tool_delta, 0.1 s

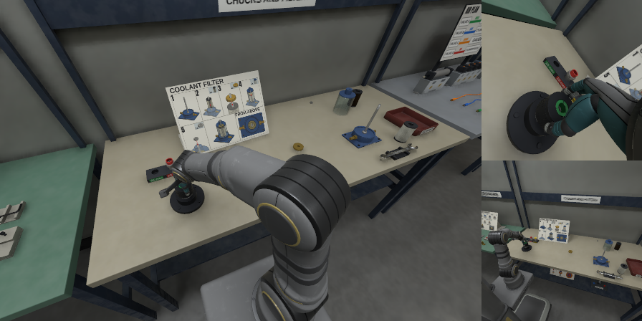R -194 533 399, 0 100 -1, -55 1 84, 52, tips 12 9 104, 20 75 107, 5 72 105. Base. Camera 608, 0 71 70, 100 0 0

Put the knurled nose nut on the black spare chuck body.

R500502501499500549485t501522496i500499500m500483496 B500500500
